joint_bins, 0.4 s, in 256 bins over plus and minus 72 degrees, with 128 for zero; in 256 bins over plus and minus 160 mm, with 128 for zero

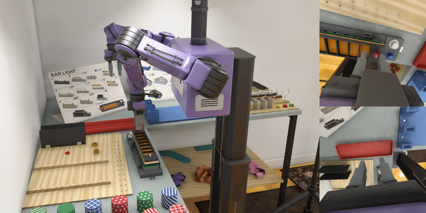R joints 147 91 48 124 -35 -130 -20, 379 -379 1106, -1 -1 -100, -98 -21 1, 34. L joints 118 -13 59 106 -52 -59 125, 290 -107 934, 1 1 -100, 10 -99 -1, 32. Torso joints 818. Base. Camera 378 1251 1540, -13 -93 -36, -99 14 -1

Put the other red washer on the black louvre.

108 92 128 116 114 171 118 92 139 159 125 155 125 126 122 87 127 128 128 128
